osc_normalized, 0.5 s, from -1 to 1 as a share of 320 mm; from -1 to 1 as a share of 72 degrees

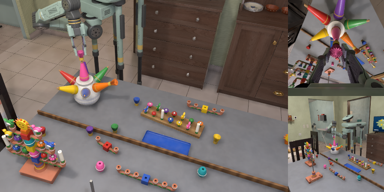R 568 290 343, 12 22 -97, -87 50 0, 31. Base. Camera 1292 1284 1085, -60 -45 -66, -63 78 3

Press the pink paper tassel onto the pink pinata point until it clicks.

[-0.001, 0.001, -0.019, 0.006, -0.004, 0.000, 0.55, 0.000, 0.000, 0.000]
